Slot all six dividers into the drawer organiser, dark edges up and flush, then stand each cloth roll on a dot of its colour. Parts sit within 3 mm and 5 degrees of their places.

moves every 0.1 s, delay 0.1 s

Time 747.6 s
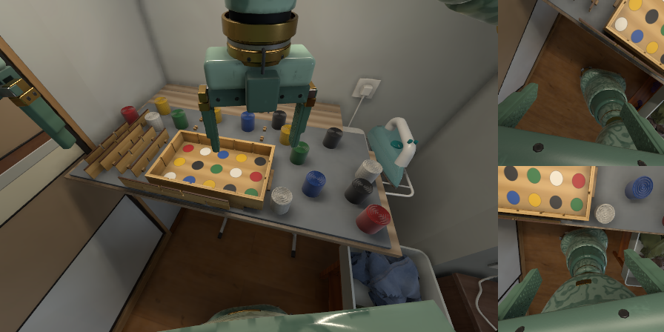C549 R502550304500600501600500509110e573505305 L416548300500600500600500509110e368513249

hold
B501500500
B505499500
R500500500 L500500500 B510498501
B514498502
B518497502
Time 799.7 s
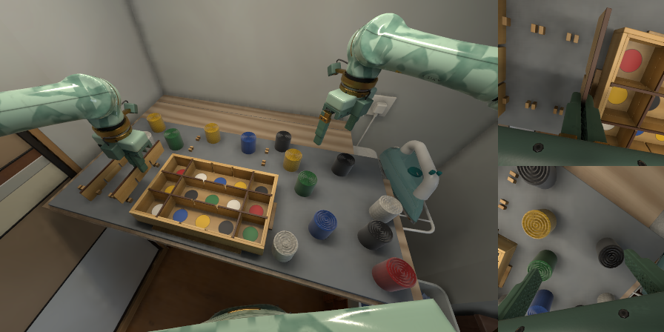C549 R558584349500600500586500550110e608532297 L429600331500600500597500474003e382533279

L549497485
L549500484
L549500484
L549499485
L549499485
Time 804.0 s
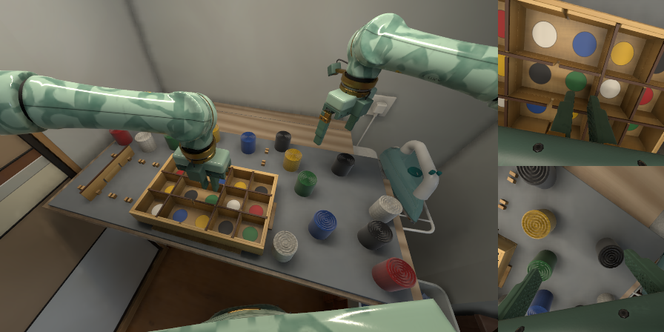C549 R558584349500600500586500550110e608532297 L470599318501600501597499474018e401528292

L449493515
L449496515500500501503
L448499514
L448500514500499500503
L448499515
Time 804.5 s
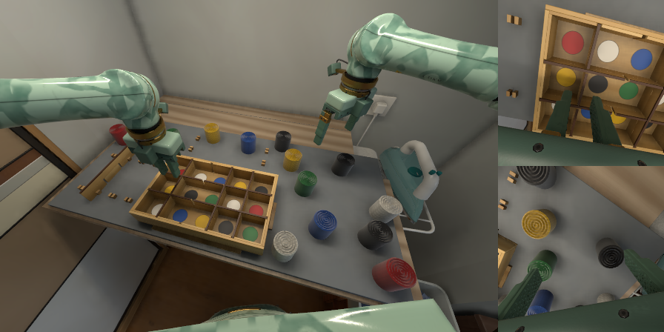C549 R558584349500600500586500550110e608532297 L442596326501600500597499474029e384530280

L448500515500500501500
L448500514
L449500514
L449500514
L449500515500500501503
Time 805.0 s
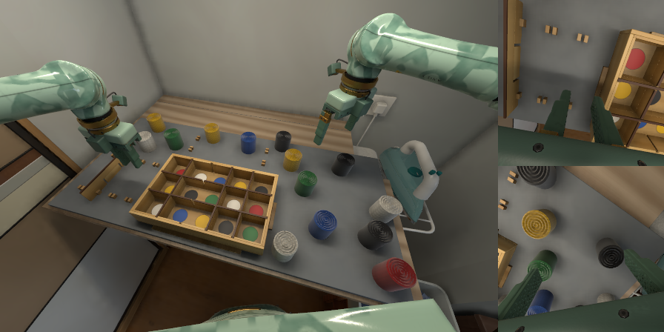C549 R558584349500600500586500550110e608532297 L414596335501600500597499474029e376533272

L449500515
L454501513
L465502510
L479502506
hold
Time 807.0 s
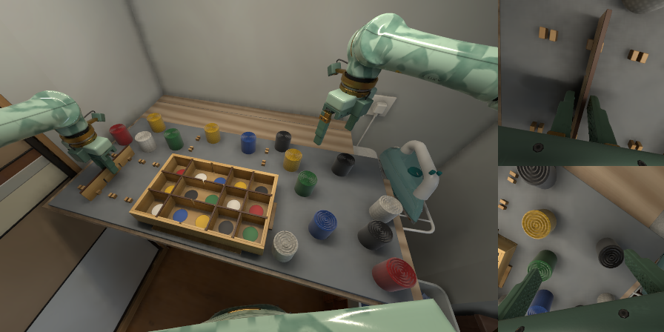C549 R558584349500600500586500550110e608532297 L390615342500600500597500474019e377543273

L500499500500500500500
hold
hold
hold
L501487499
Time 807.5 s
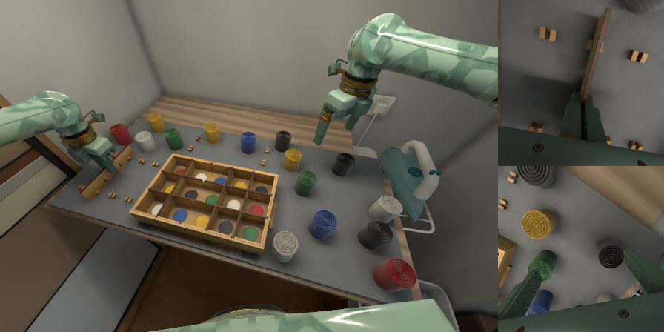C549 R558584349500600500586500550110e608532297 L390615342500600501597500474003e377543272

L505475498
L520469493e497482497
L536470488
L547477485
L552487484
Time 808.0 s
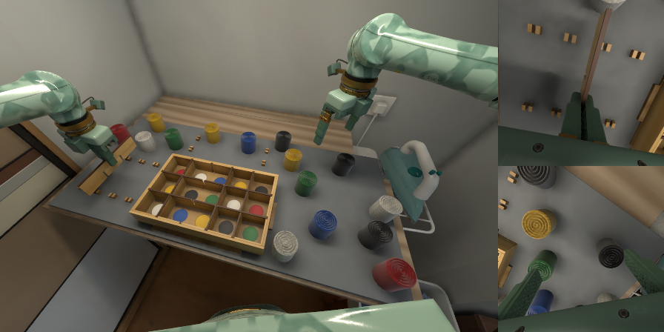C549 R558584349500600500586500550110e608532297 L404601338499600501597501474003e376536271

L554493484
L554496483
L555499483
L555500483
L555499483
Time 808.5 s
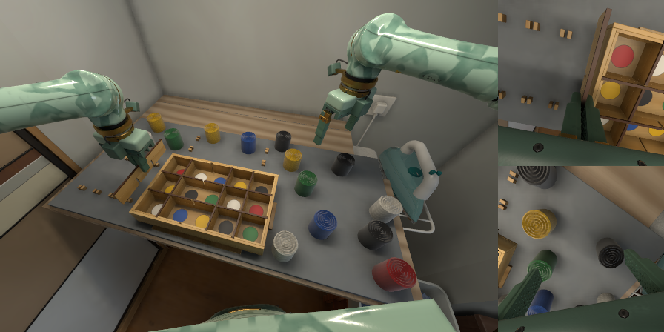C549 R558584349500600500586500550110e608532297 L433599329499600501597501474003e382533279

L555499483
L555500483
L553500484500500499500
L543499487
L531499490
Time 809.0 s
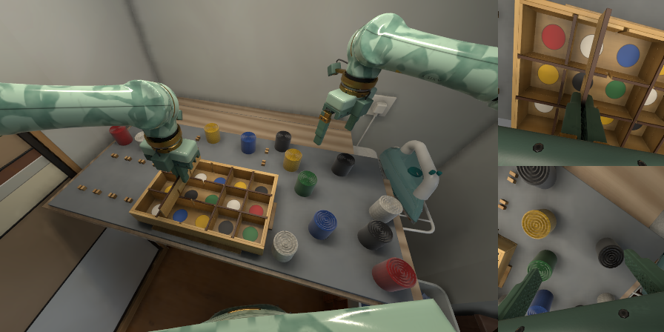C549 R558584349500600500586500550110e608532297 L459599321500600500597500474003e393530288

L516500494
L505500497
hold
hold
L500502500
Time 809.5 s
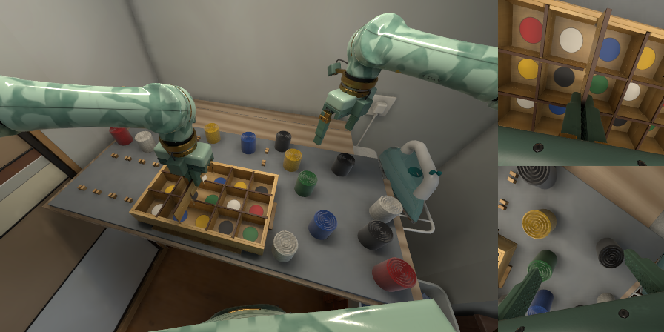C549 R558584349500600500586500550110e608532297 L465599319500600500597500474003e399529292

L500505500500501499500
L500507500
L500507500
L500508499
L500511499
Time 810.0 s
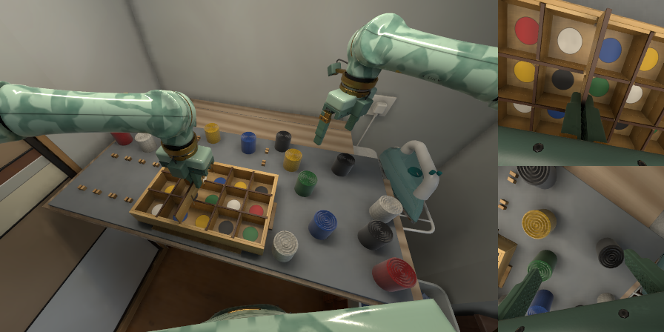C549 R558584349500600500586500550110e608532297 L465603319501600500597499474003e399532292

L500516500
L500519500
L500518500
L500514499
L500509499
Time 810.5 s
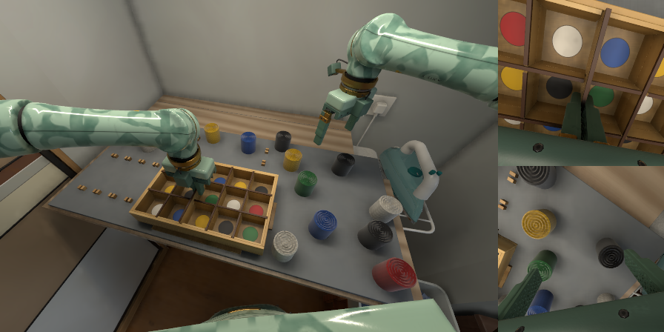C549 R558584349500600500586500550110e608532297 L465612319501600500596499474003e399538292

L500506499
hold
hold
L500501500500500500515
hold
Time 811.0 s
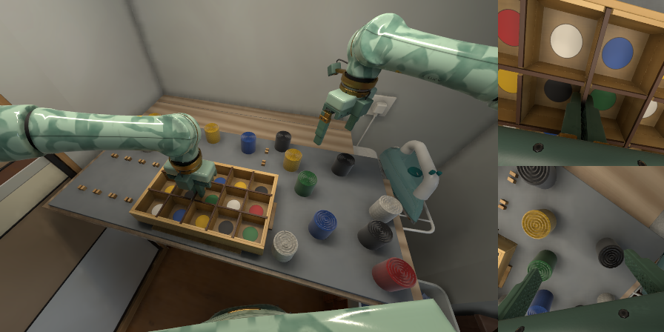C549 R558584349500600500586500550110e608532297 L465614319501600500596499474018e400539293

hold
L500499499
L500497499
L500488499
L501477499500501500500
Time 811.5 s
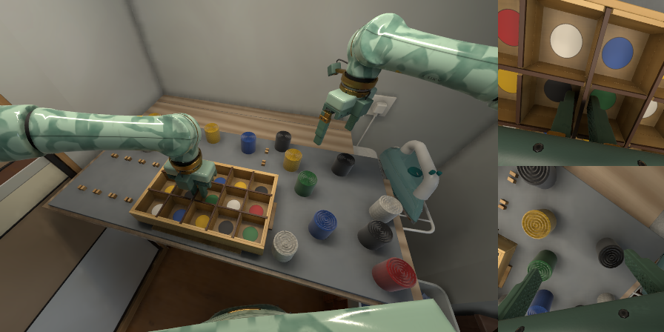C549 R558584349500600500586500550110e608532297 L465613319501600500596499474018e400539293

L507472495500505500500
L515473490500510500507
L522481486500514500500
L526490483500517500512
L527495482500519500500
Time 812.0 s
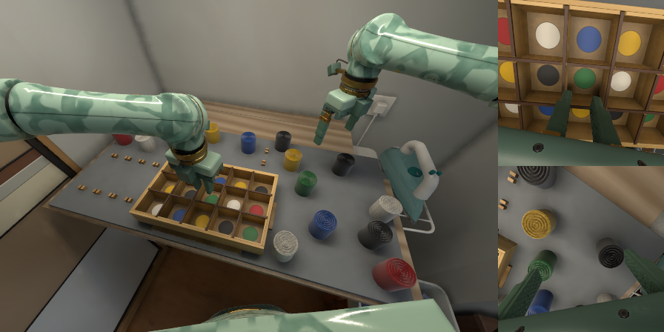C549 R558584349500600500586500550110e608532297 L473601314501600500589499455035e404531295

L527497482500519500509
L527498482500518500500
L527498482500518500510
L527499482500518500500
L527499482500518500510
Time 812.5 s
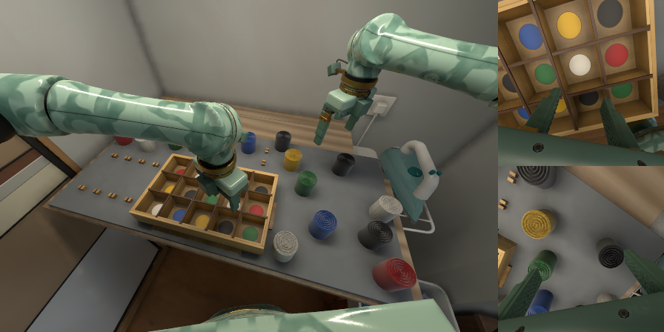C549 R558584349500600500586500550110e608532297 L488600304501600500568499427054e417531299

L527499482500518500500
L527500482500519500508
L528500482500519500500
L527499482500518500500
L527499482500518500500
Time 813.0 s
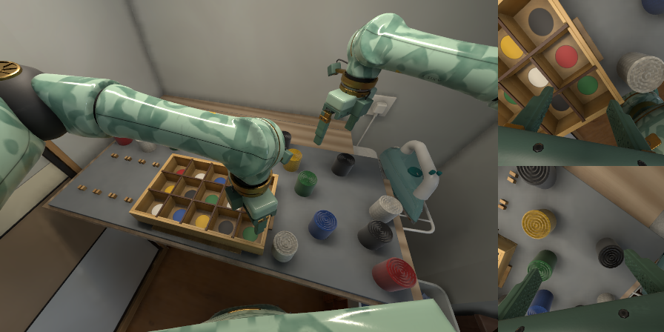C549 R558584349500600500586500550110e608532297 L503599294500600500539500408072e432532302

L527500482500518500500
L527500482500518500500
L526500482500517499500
L523500484500516499500
L519499487500513500500
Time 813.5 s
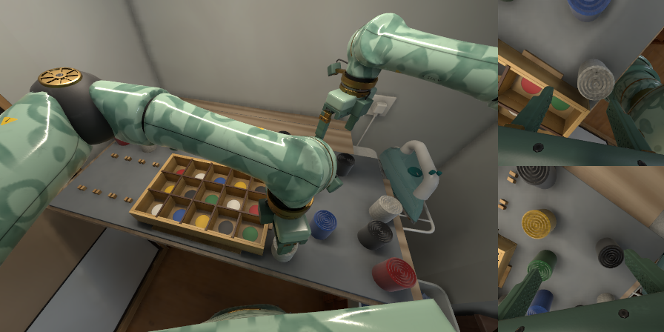C549 R558584349500600500586500550110e608532297 L517600285500600500507500400072e447534302

L511499492500507500500
hold
hold
hold
L500500500500500500500
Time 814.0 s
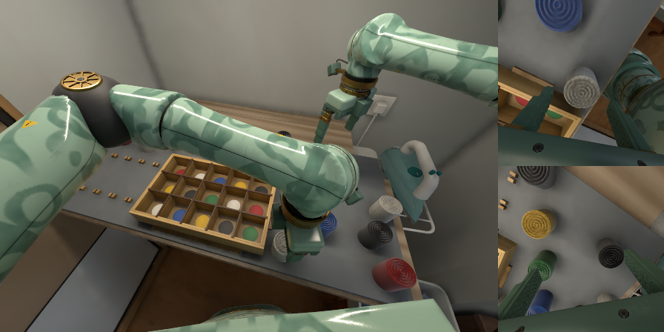C549 R558584349500600500586500550110e608532297 L520599283500600500500500400072e450535302

L500501500
L500507499
L499514499e501514500
L499516499
L500514499
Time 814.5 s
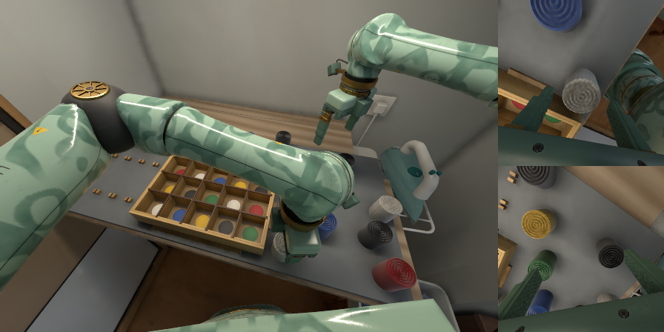C549 R558584349500600500586500550110e608532297 L520604283500600500500500400072e450539302

L500509499
L500505499
hold
L500501500
L500500500500500500464
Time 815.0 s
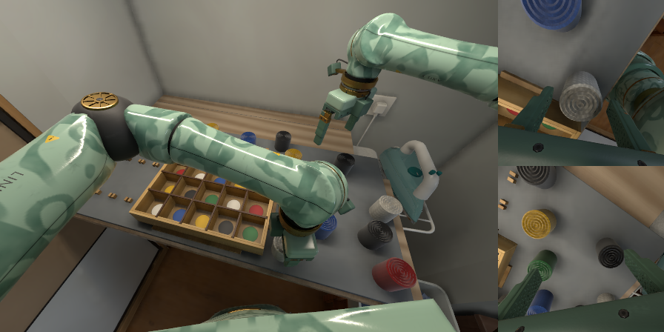C549 R558584349500600500586500550110e608532297 L520607283500600500500500400072e451541302

hold
hold
hold
hold
hold
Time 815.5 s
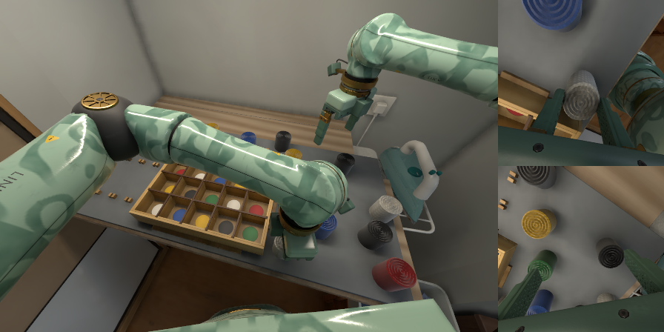C549 R558584349500600500586500550110e608532297 L520607283500600500500500400042e451541302

hold
hold
hold
L500490499500500500495
L499477500
L494464501
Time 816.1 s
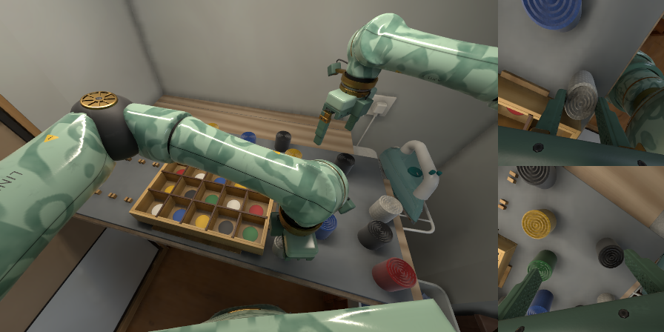C549 R558584349500600500586500550110e608532297 L520604283500600500500500400039e450537302

L487457503500498500500
L473466508500495500500e472474500
L459479513500492501500e458486500
L451491515500491501500
L450497515500491500500
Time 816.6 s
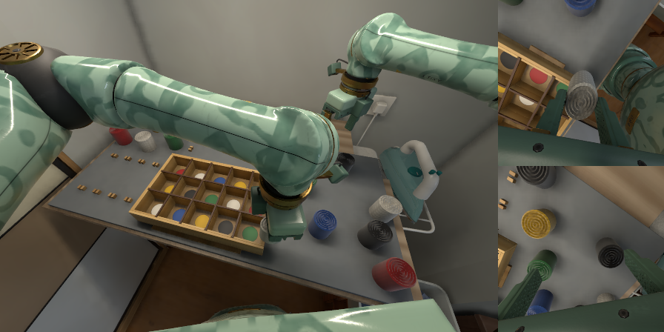C549 R558584349500600500586500550110e608532297 L506588287500600500509500400039e432526302

L450500515500491500500
L449500515500491501500
L449500515499491501500
L449500515499491501500e450506480
L448500515500491501500
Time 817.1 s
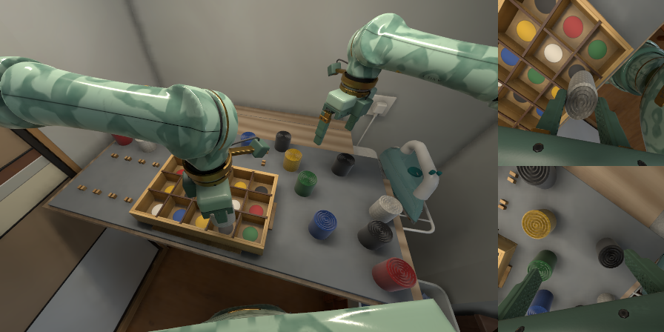C549 R558584349500600500586500550110e608532297 L479588296501600500525500403039e404527294

L448500516500491501500
L449500515500491501500
L449500515500491501500
L449500515500490501500
L450501515500491501500
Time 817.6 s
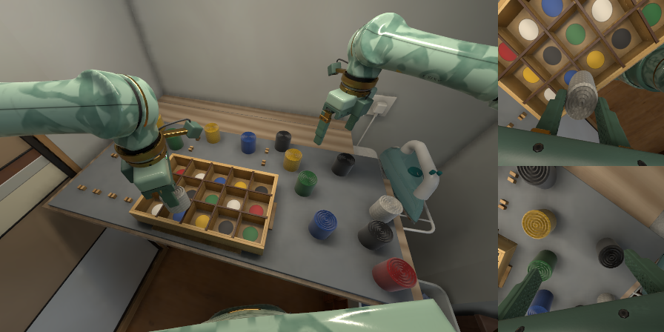C549 R558583349500600500586500550110e608532297 L452588304501600500541500409039e382530278

L459501512500493501500
L471500508500495501500
L485500504500497501500
hold
hold
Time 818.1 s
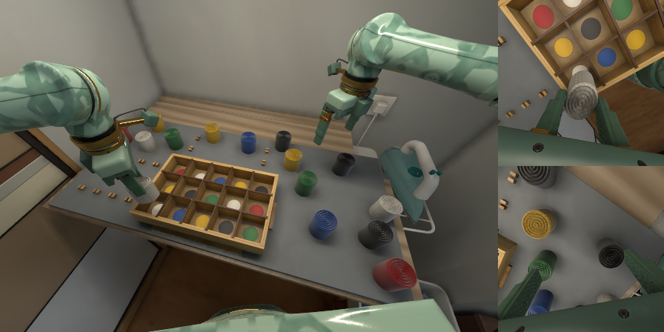C549 R558583349500600500586500550110e608532297 L436588309500600500550500413039e375531270

L500499500
L500501500
L501508500499500500500
L501515500497500500500
L500522500
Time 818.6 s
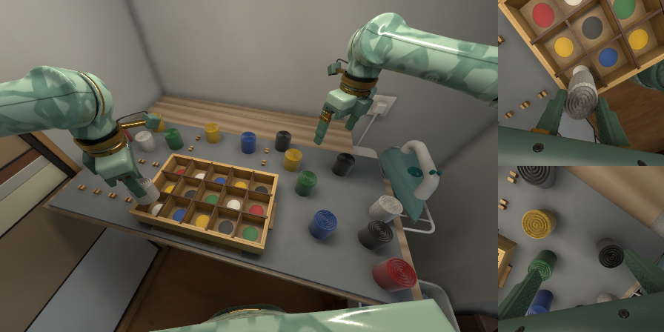C549 R558583349500600500586500550110e608532297 L437591310499600498550498413039e376533271

L500526500
L500527499
L500525499
L500518499
L500509499
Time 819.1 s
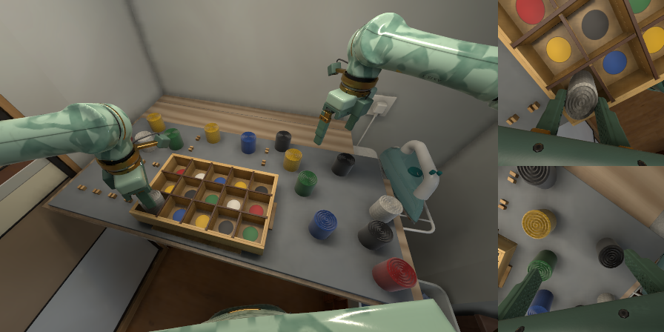C549 R558583349500600500586500550110e608532297 L437605310500600497550498413039e376540272

L500504500
hold
hold
hold
L500501500500500500524
hold
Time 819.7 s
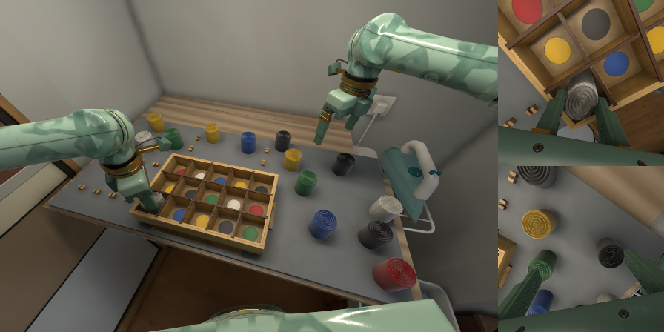C549 R558583349500600500586500550110e608532297 L437606310500600497550498413041e376541272

hold
hold
R497502499500500500497 L500494500
R490506500 L500485500
R480513501500500500478 L496478509
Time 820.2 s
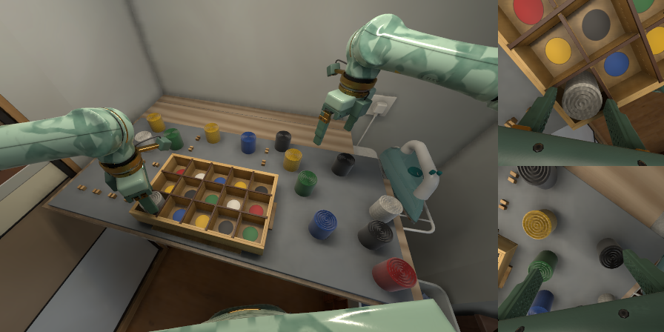C549 R556585349500600500586500550107e607533298 L437603310500600497550498413063e376539272

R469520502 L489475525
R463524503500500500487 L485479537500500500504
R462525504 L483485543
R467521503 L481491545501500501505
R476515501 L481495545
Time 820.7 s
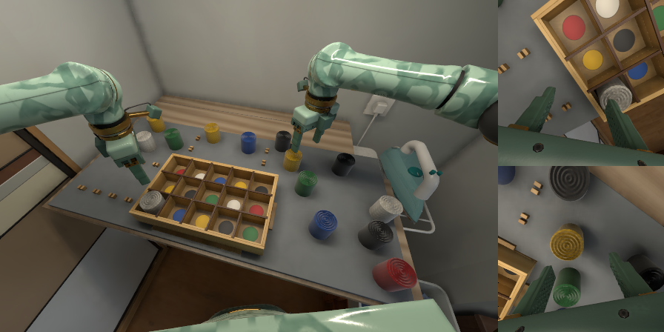C549 R538597350500600499586500550072e594538306 L429594329499600497550498413069e380536277

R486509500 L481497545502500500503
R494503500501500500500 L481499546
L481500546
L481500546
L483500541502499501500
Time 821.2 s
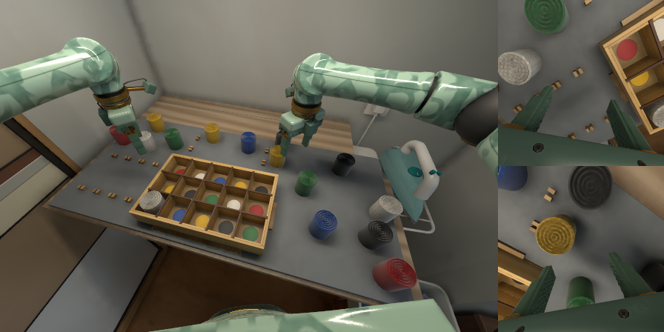C549 R534599351500600500587500550072e591540307 L418593354500600498550498413072e392538288

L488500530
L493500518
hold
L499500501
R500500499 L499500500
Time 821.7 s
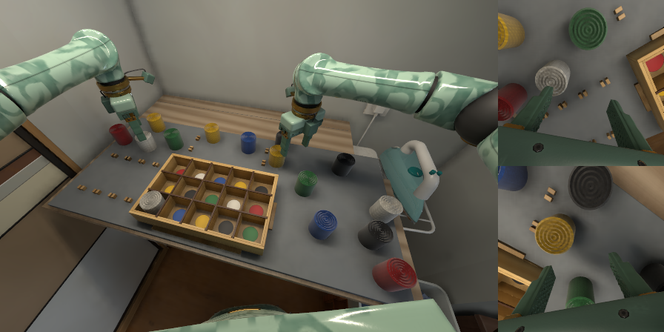C549 R534599351500600500587500550072e591540307 L415593363500600499550500414072e400539293

hold
hold
R489499504
R477499509
R472499511
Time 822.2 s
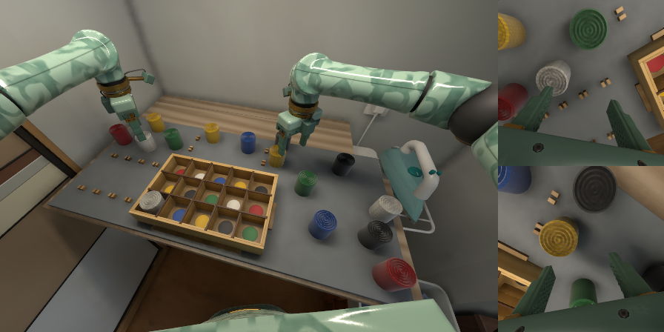C549 R530599353500600500587500550072e586540309 L415593364499600500550500414072e400539293

R475499510500500500500
R485499506
hold
hold
hold
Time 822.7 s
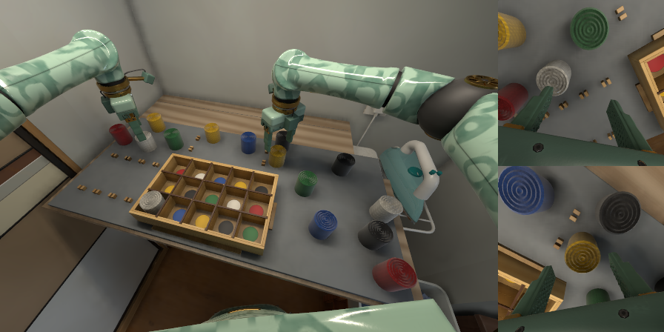C549 R523599356500600500587500550072e579540311 L415593364499600500550500414072e400539293

R501507501
R502515501
R501517500
R501514500
R500509499
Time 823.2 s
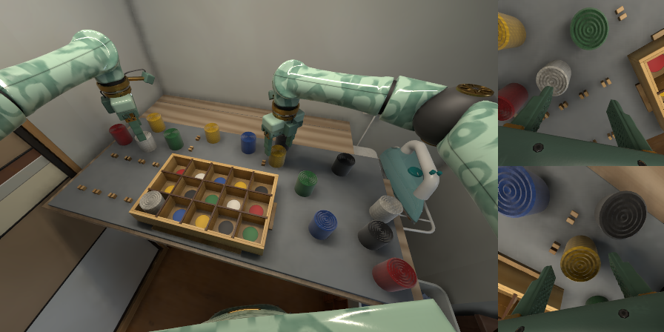C549 R523606356500600500587500550072e579544311 L415593364499600500550500414072e400539293

R500505500
R500502500
hold
hold
R500499499501500500464
hold
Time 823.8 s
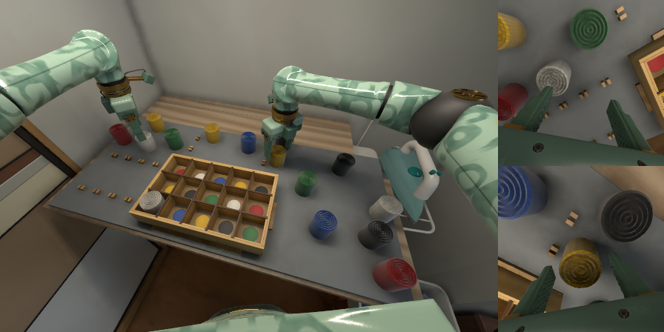C549 R523607356500600500587500550072e579545311 L415593364499600500550500414072e400539293

hold
hold
hold
hold
hold
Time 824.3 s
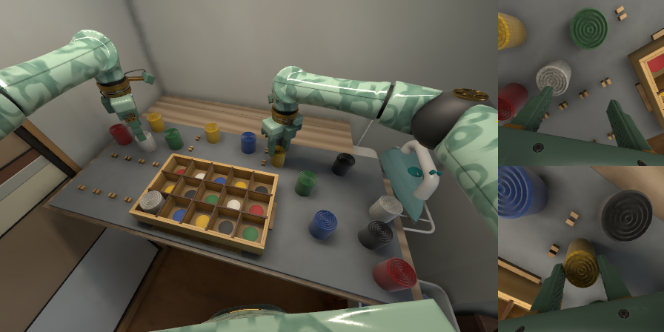C549 R523607356500600501587500550042e579545311 L415593364499600500550500414072e400539293

hold
hold
R500491499500500500495
R498481498
R491470492
